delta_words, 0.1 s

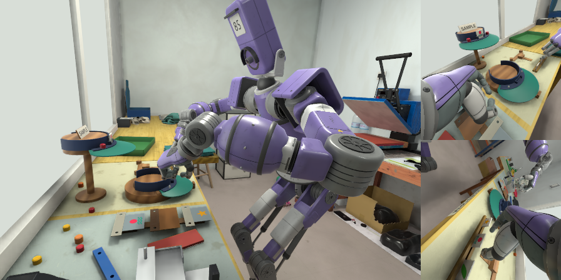R -163 322 975, -49 86 -13, 26 0 -96, 27, tips 15 17 124, 15 76 125, 6 44 74, -10 40 66. L -84 263 597, 11 91 41, 97 0 -26, 3, tips 18 -34 106, 19 -60 107, 7 -44 74, -10 -40 66. Base. Camera 379, 1 24 97, 100 -4 0

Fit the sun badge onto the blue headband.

R down 4 tipaway 0 open 1t500499500i499500500m500500500r500500500 L right 0 close 1t500500500i500501500m500500500r500500500 B500500500
